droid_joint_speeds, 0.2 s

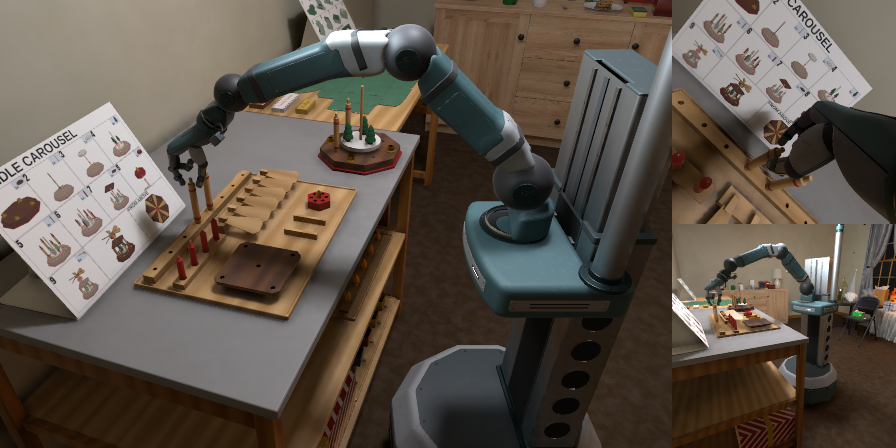R joints 10 39 73 30 0, 756 -108 897, 2 0 -100, 98 -18 2, 13, tips 15 27 125, 16 65 125, 6 43 74. Torso joints 474. Base. Camera 423 937 1486, 1 -83 -56, -100 -1 -1

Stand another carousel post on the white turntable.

[0.00, 0.01, 0.05, -0.07, 0.00, 0.95, 0.000, 0.012, 0.001, 0.000, -0.013, 0.001, 0.000, 0.000, 0.000, 0.000, 0.000, 0.000, 0.00]
